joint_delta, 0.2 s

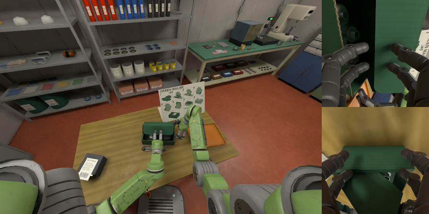R joints -2 3 27 79 146 136 -45, 501 -113 89, 1 28 -96, -100 -1 -1, 82, tips 18 -49 147, 18 49 147, -18 49 146, -18 -49 146. L joints -51 -44 41 94 -38 -66 -94, 441 28 134, 89 0 -45, 45 -1 89, 33, tips 18 30 146, 18 -18 145, -18 -18 145, -18 29 145. Torso joints 798. Base. Camera 104 2 823, 66 1 -75, 2 -100 0

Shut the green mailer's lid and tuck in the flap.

R491498484497503471518501t500501500i500500500m500502502r500505501 L532489562499671420404508t500498501i500489502m500489502r500499502 T499 B500500500
